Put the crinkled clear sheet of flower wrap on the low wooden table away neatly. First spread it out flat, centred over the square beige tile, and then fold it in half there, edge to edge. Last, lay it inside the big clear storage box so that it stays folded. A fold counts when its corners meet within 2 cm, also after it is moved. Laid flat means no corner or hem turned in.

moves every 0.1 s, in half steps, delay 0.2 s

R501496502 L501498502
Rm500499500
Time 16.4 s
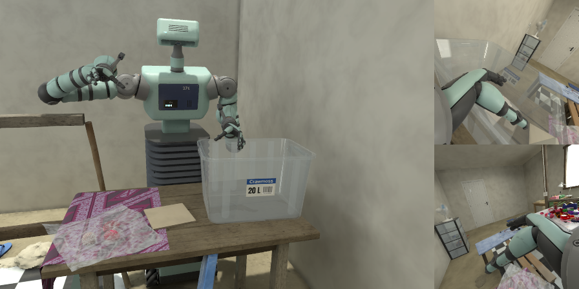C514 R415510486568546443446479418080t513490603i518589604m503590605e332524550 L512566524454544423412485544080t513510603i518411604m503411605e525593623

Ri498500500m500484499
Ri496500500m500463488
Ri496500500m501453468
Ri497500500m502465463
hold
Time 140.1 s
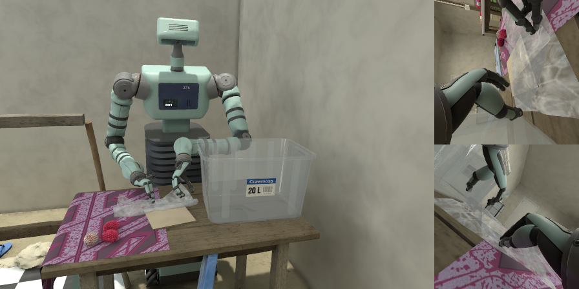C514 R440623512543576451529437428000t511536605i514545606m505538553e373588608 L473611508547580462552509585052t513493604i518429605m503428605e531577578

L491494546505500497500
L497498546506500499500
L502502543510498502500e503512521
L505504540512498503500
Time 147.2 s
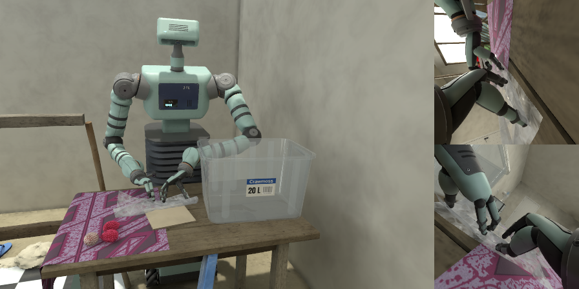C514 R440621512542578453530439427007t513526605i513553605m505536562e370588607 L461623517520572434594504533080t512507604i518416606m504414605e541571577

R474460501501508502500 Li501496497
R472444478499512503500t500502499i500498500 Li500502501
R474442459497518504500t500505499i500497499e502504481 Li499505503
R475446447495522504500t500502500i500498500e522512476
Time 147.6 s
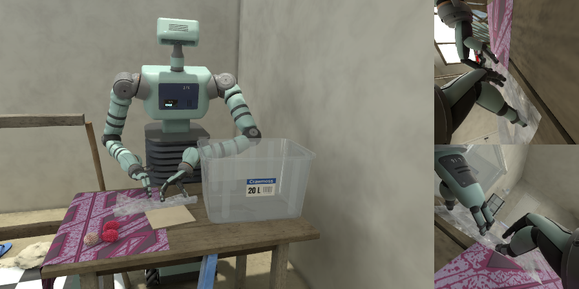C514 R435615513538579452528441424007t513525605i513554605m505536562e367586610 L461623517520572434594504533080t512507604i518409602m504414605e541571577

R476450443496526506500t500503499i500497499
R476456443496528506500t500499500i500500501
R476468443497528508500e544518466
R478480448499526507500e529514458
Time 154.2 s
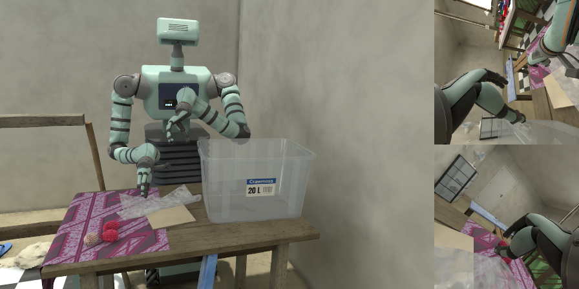C514 R444601484508586449498449414016t513519605i513560606m506537563e388592577 L470556507529585457558520579070t513502604i518419606m504419605e527565564

R545454512533490500500t500494500i500506500e534484436 L599446495493488514500
R544454513533490500500t500499500i500501500e539480437 L607458498495490513500
R539458513529490500500t500494500i500506500e541478446 L610462499495492513500
R531466510524492500500t500499500i500501500e538480458 L606464501495492513500
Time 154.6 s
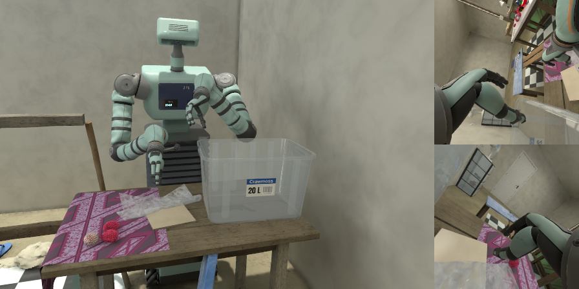C514 R454591487511595472505472404023t512515605i513564606m505537563e395588564 L490544505523587456548529583070t513502604i518419606m504419605e538563566

R521476508518496500500t500494500i500506500e527484468 L591470501497492512500
R511484506511498499500t500489500i500510500e514490478 L575474500496494511500
R504492503506498499500t500484500i500515500 L551482500496496506500
Rt500482499i500516499 L529488502499496503500
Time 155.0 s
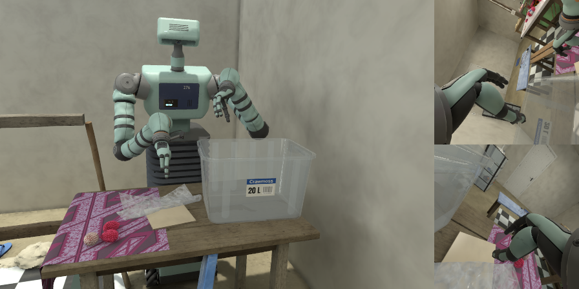C514 R460586489512598486509485401032t512509605i513570606m505537563e401585557 L511537504516587454541536584070t513502604i518419606m504419605e550562573

Rt500486498i500513498 L512492501
hold
hold
hold
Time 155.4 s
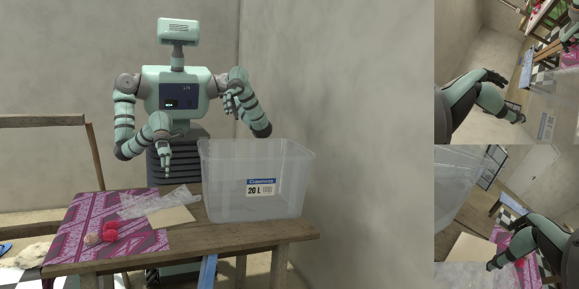C514 R460586489512598487509486401058t512491604i513588604m505537563e402585556 L515536504516587454539537584070t513502604i518419606m504419605e552562575

L499496503
hold
R498498501
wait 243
R497504504499498498500
R495518513500490496500e482510519
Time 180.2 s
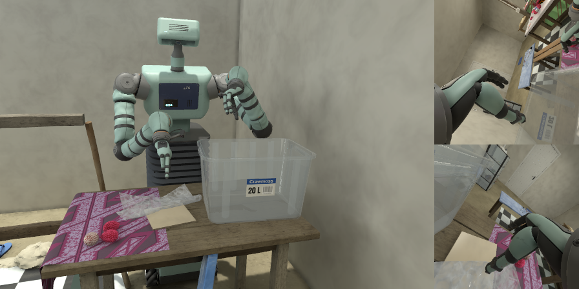C514 R460586489512598487509486401060t512490603i513588604m505537563e402585556 L515536504516587454539537584070t513502604i518419606m504419605e552561575

R490536525501482488500e469520543
R482548537499474483500e456526567
R473552546492470482500e443528586
R463548553484472479500e437522602
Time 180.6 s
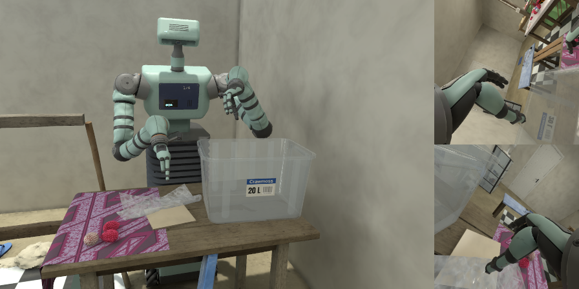C514 R458592493519598489518486403060t512490603i513588604m505537563e395589566 L515536504516587454539537584070t513502604i518419606m504419605e552561575

R455536554477476480500e436512614
R445520552469482481500e440500617
R440506550465488486500e444490612
R439496544465494492500e453484597
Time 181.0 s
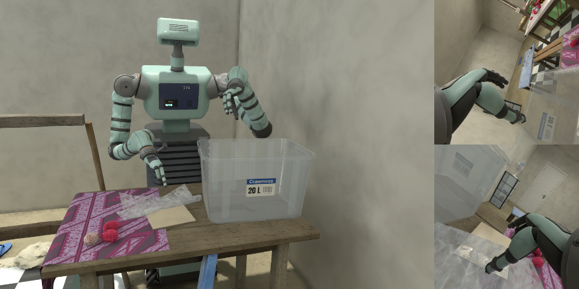C514 R450602503535592481534469411060t512490603i513588604m505537563e381592591 L515536504516587454539537584070t513502604i518419606m504419605e552561575

R447490534470500497500e465482576
R462490522479502497500e478486552
R479492512488500499500e490492527
R494496505496500500500e498498505
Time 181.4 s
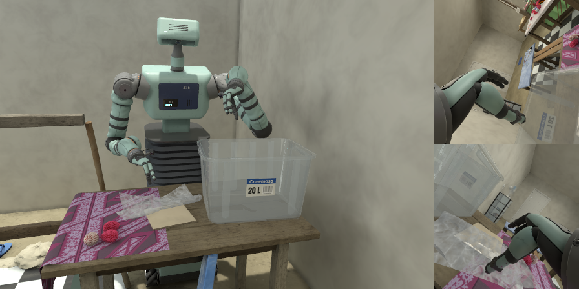C514 R438601512541583461534447423060t512490603i513588604m505537563e373588609 L515536504516587454539537584070t513502604i518419606m504419605e552562575

Re501500497
hold
hold
L499498503
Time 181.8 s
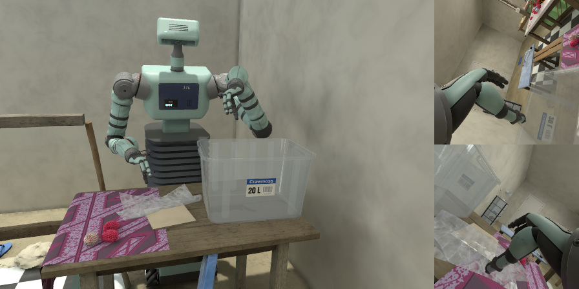C514 R437600512541581459534444424060t512490603i513588604m505537563e373588610 L515536504516587454539537584070t513502604i518419606m504419605e552562575

hold
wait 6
Rt500502501i500498501 L488500503499500498500t500498500i500499500
Rt500505502 L475506503500502496500t500494501i500502500m500502500
Ri500496501 L451514503501504493500t500498500i500501500e469510486
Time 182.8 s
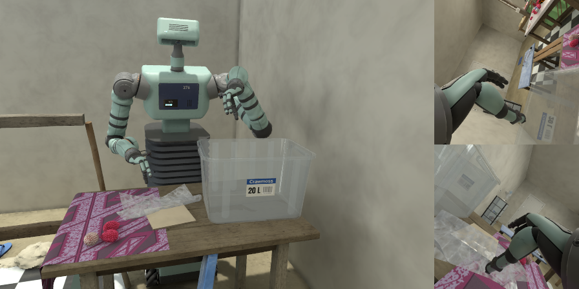C514 R437600512541581459534444424060t512490603i513588604m505537563e373588610 L514536504517587454539537584070t513502604i518419606m504419605e552562575

Rt500507501i500497501m500500499 L428522503501504493500t500498500i500499500m500501500
Rt500510502i500494502m500500498 L408528501502506490500t500495500i500502500m500502500
Rt500503500i500495500m499500500 L393534503503508488500t500497500i500504500m500505500
Rt500501499m500500501 L387536504502508486500t500496500i500509500
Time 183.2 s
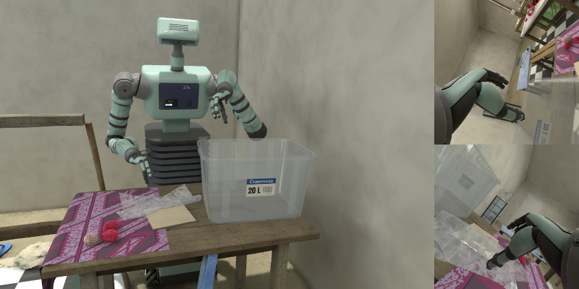C514 R437600512541581459534444424049t512498605i513584606m506537562e373588610 L500542504521587454544534583065t513498605i518420606m504421605e543564570

Ri500497499m500500501 L390538505500508487500t500497500i500505500m500505500
R501496502t500502499i500497499 L398548504499506489500t500497500i500508500m500505500
Rt500504500i500495500 L409562503499502494500t500494500i500505500m500507500
Rt500505500i500494500 L430578502497498499500t500490500i500509500m500510500
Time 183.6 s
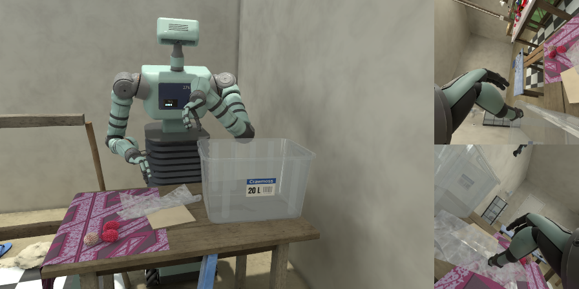C514 R437600512541581459534444424045t513500605i513578605m505537563e373588610 L478550505527585454551528581055t513494605i518427606m504427605e532565566

Rt500505500i500494500 L453592500496494502500t500490500i500505500m500507500e495522518
Rt500504500i500494500 L473602499494490505500t500490500i500506500m500505500e509524524
Rt500504500 L488604499493488508500t500491500i500508500m500507500e512524530
Rt500504500 L495600498493486510500t500491500m500511500e510524531
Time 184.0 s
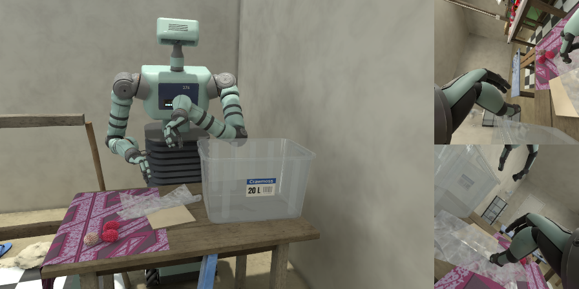C514 R437600512541581459534444424035t513505604i513570605m505537563e373588610 L464572504530583453547530583034t513483605i518436606m504436605e525571569

R501500502t500504500 L497596499495488509500t500494500i500507500m500512500e504520527
R501508506t500501500i500497500 L499584498496492506500t500496500i500507500m500506500e503514521
R502518508t500505500i500493500m500500499 L504570494495494504500t500495500i500507500m500506500e503508512
R501530513t500501500i500501500m500500499 L510562489t500494499i500507499e507504506
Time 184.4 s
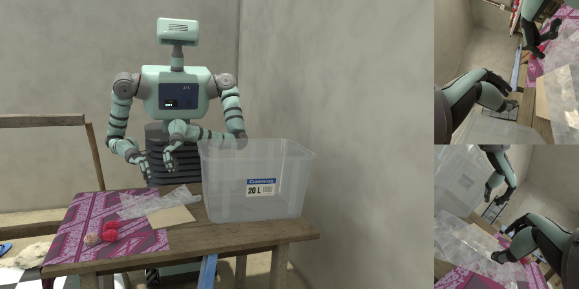C514 R437601513541581458534444424030t512509604i513568605m505537563e373588610 L463593503529583452538536585016t513475605i518445606m504448606e526576575

R502538514497500499500i500503500m499500500 L514560487t500494499i500508499m500506499e507500501
R503540516i500504500m500500501 L512552488501500502500t500495500i500507500m500506500e506498499
R500538515i500501500 L511542490t500496500i500505500m500505500e502498499
R501532513 L508534494t500496500i500505500m500504500e500498500
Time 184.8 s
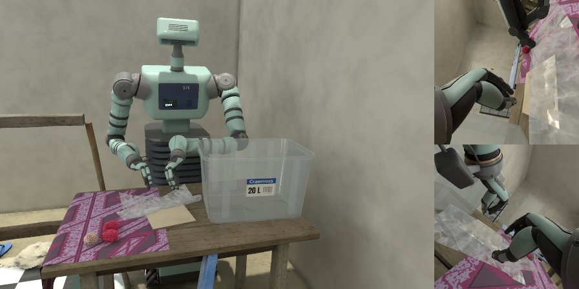C514 R437608515542580458534443425029t512511604i513568605m505537562e372587612 L465605501529582451536538585004t513470604i518453605m504453605e527576576

R502524510 L505526496t500495500e497500499
R501512506 L501524497t500496499i500504499m500502499e495500498
R500502504 L501524497t500492497i499507497m500503498e495502498
L501522497t501489495i499510496m500505498e495500498
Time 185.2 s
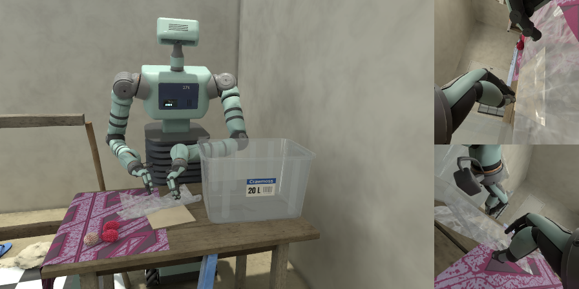C514 R437616517542580458534443425029t512511604i513568605m505537563e372586614 L466614499529582451536538585000t513466605i518457606m504458605e527576576

L502522499t501489496
L502520499
L500518500
hold
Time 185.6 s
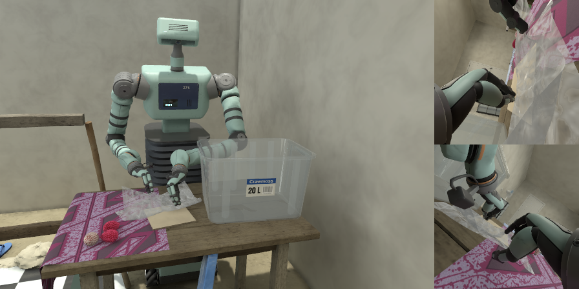C514 R437616517542580458534443425029t512511604i513568605m505537563e372586614 L466620498529583451536538585000t512464604i519459605m504460605e526577576

L501500502
hold
hold
hold
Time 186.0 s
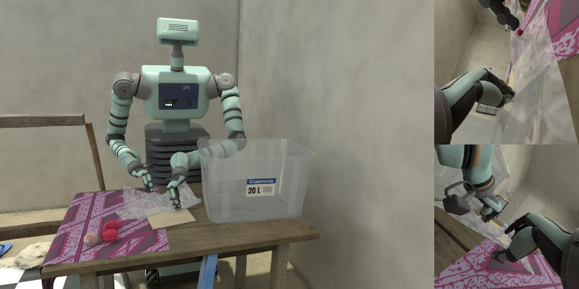C514 R437616517542580458534443425029t512511604i513568605m505537563e372586614 L466621498529583451536538585000t512464604i519459605m504460605e525577576

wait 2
R503504496497500499500i500501500
R507510490496500500500
R514510482
R518506476498502501500
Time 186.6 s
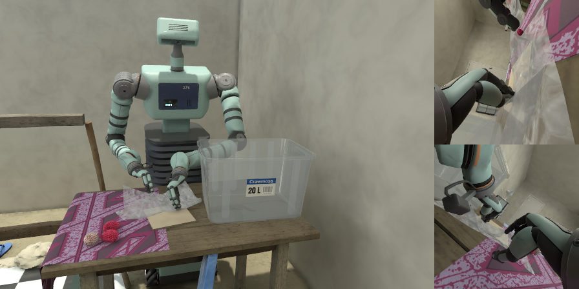C514 R437616517542580457533442425029t512511604i513568605m505537563e372586614 L466621498529583452536538585000t512464604i519459605m504460605e525577576

R518502476
R518498476497500499500i500499500
R518496476
R518496476t500501500
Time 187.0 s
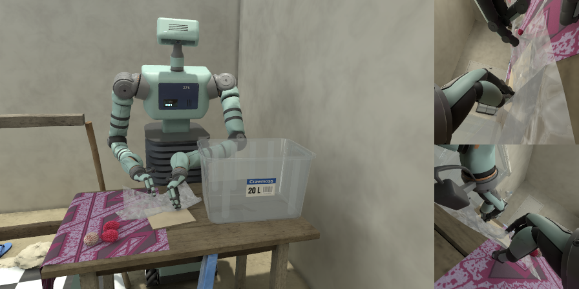C514 R441618511541579455533441426029t512511604i513569605m505537563e376589608 L466621498529583452536538585000t512464604i519459605m504460605e525577576

R515496480
R511494486498500501500t500503500i500497500 Li498507497
Rt500505500i500495500
R502494504t500507500i500493500
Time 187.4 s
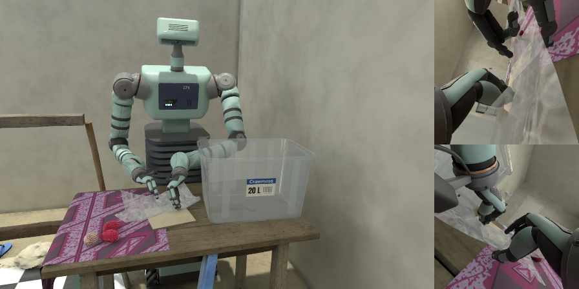C514 R445618506542579455533440427028t512511604i513568605m505537563e380591604 L466621498529583452536538585000t512464604i519459605m503460605e525577576

R499494507t500504500
R497494508t500506500i500493500
R498496510t500510500i500490500
R498496510t500504500i500495500
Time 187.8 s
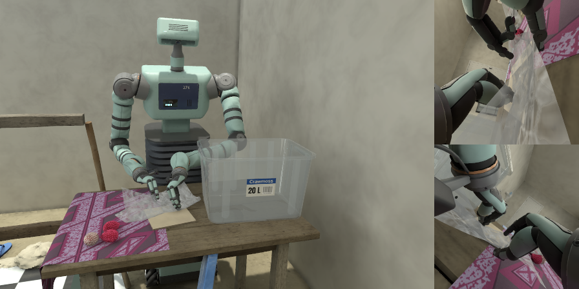C514 R445618506542579454533440427020t513516605i513561605m505537563e379591605 L466621498529583452536538585000t512464604i518459605m503460605e525577576

R497494508t500505500i500494500
R499494507t500505500i500495500
R500496504i500494500
Rt500505500i501494500
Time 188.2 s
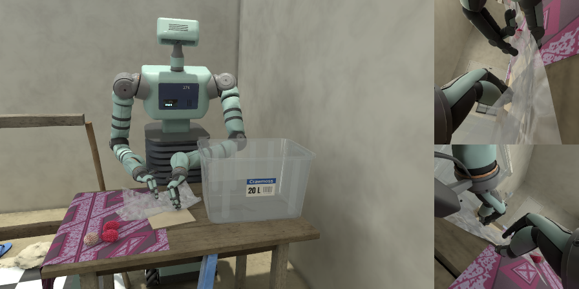C514 R444617508542579454533440427009t513523605i513553606m505537563e379590606 L466621498529583452536538585000t512464604i518459605m503460605e525577576

Rt500506500i501494500
Rt500506500i501494500
Rt500507499i501494499
Rt500507499i501494498
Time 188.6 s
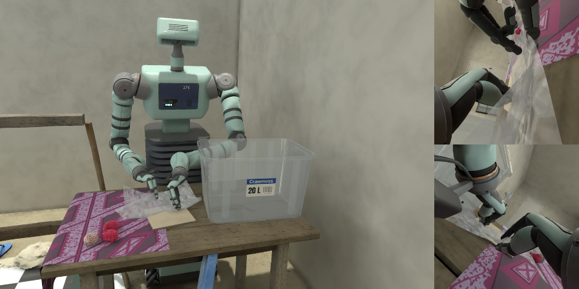C514 R444617508542579454533440427001t513528605i514546606m505537563e379590606 L466621498529583452536538585000t512464604i518459605m503460605e525577576

Rt500507499i501495498
Rt500504499i500498499
Rt501506498i501494498m500500499
Rt501510496i501490496m500500497
Rt502513495i502487495
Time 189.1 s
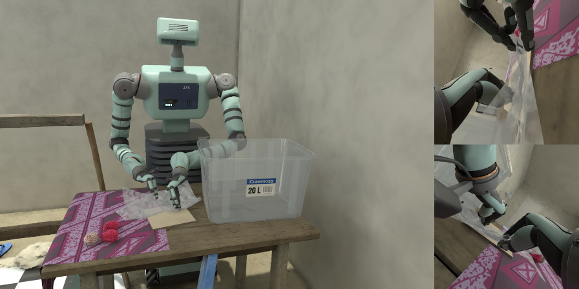C514 R444617508542579454533440427000t512532605i514544605m505537563e379590606 L466621498529583452536538585000t512464604i518459605m503460605e525577576

Rm500500497
Rm500500497
hold
Rm500500497
